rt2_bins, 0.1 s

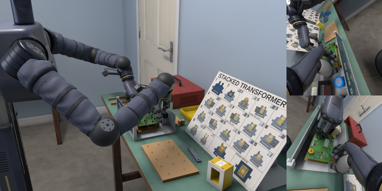R 544 -108 894, 0 -1 -100, 21 98 -1, 20, tips 14 29 124, 23 64 125, 6 63 125, -10 41 60, -22 41 54. L 448 7 894, -1 1 -100, -30 95 1, 15, tips 14 -31 124, 24 -62 125, 6 -59 123, -10 -42 57, -22 -42 51. Base. Camera 244 -1077 1397, 22 90 -37, 97 -24 -2

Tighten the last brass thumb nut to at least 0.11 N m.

0 128 128 127 128 129 169 204 128 128 128 128 128 128 128 128 128 128 129 129 128 128 128 128 128 127 129 128 170 216 128 128 128 128 128 128 128 128 128 128 128 128 128 128 128 128 128 128
